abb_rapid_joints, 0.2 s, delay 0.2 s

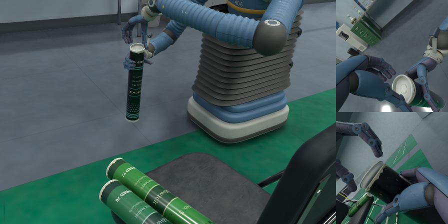R joints 35 34 -37 117 19 -9 108, 687 -7 501, 17 98 6, 98 -17 -4, 64, tips 11 4 144, 23 84 142, 7 81 142, -9 85 137. L joints 104 39 -83 116 76 -53 11, 697 -25 587, 1 -7 -100, -38 92 -7, 80, tips 15 6 142, 23 -89 142, 6 -89 142, -10 -90 137. Torso joints 51. Camera 1385 1251 1080, -49 -71 -50, -84 53 7
T_ROB_R: MoveAbsJ [35.0,34.1,-37.1,116.8,18.8,-9.4,108.2], vmax, fine, tool0;
T_ROB_R: g_MoveTo 64.0;
T_ROB_R: Set_thumb [11.0,3.5,144.2];
T_ROB_R: Set_index [23.1,84.4,141.6];
T_ROB_R: Set_middle [7.3,80.6,141.5];
T_ROB_R: Set_ring [-8.8,85.0,137.2];
T_ROB_L: MoveAbsJ [103.8,38.6,-82.9,115.7,75.6,-52.9,10.6], vmax, fine, tool0;
T_ROB_L: g_MoveTo 79.8;
T_ROB_L: Set_thumb [14.7,5.7,141.6];
T_ROB_L: Set_index [23.1,-88.9,142.1];
T_ROB_L: Set_middle [6.3,-89.3,142.0];
T_ROB_L: Set_ring [-10.4,-89.9,137.1];
Set_torso [50.5];

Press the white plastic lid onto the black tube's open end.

T_ROB_R: g_MoveTo 48.7;
T_ROB_R: Set_thumb [12.6,14.4,145.6];
T_ROB_R: Set_index [21.5,72.5,140.8];
T_ROB_R: Set_middle [7.0,79.3,141.6];
T_ROB_R: Set_ring [-8.8,83.8,137.0];
T_ROB_L: MoveAbsJ [102.8,39.6,-82.4,118.4,67.0,-54.8,24.3], vmax, fine, tool0;
T_ROB_L: Set_thumb [14.8,5.5,141.5];
T_ROB_L: Set_index [23.1,-88.2,142.1];
T_ROB_L: Set_middle [6.3,-89.5,142.1];
T_ROB_L: Set_ring [-10.4,-90.1,137.0];
